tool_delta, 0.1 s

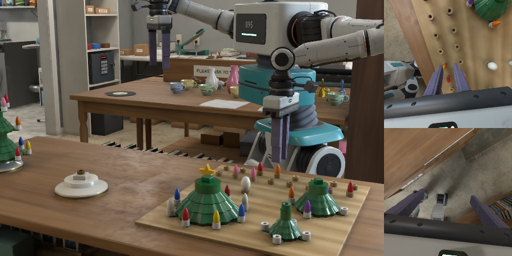R -114 171 1728, 0 100 0, -38 0 93, 128. L 232 370 1260, 0 100 -1, -55 -1 -84, 28. Base. Camera 1203, 0 23 97, 100 0 0

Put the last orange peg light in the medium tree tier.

R500500500 L492488505501499500500 B500500500
